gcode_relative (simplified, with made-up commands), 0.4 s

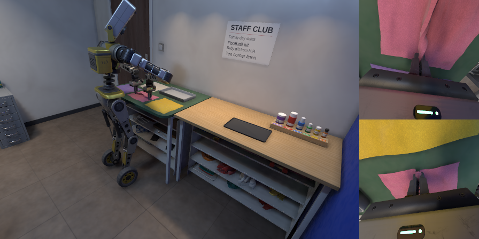R 310 -80 814, 0 0 -100, -99 -15 0, 4. L 285 128 814, 0 0 -100, -99 -15 0, 3. Base. Camera -572 -1420 1451, 61 64 -47, 74 -67 6

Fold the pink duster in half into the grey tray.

T1 G91 G1 X0.2 Y0.5 Z11.0 A0.1 B0.0 C-1.1 S5.4
T2 G91 G1 X-0.9 Y-0.1 Z10.1 A-0.1 B0.4 C-1.4 S5.1
